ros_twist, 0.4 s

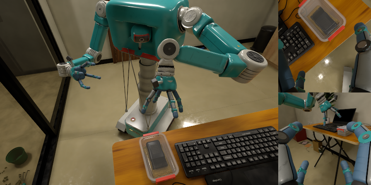R 429 -83 125, -5 99 12, 67 12 -74, 105, tips 0 -59 123, 59 0 123, 0 59 123, -59 0 123. L 463 337 143, 50 22 -84, 67 -71 21, 126, tips 0 73 123, 96 0 108, 0 -73 123, -95 0 110. Camera 804 476 565, -60 -43 -67, -54 84 -4

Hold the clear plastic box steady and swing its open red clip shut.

finished: true
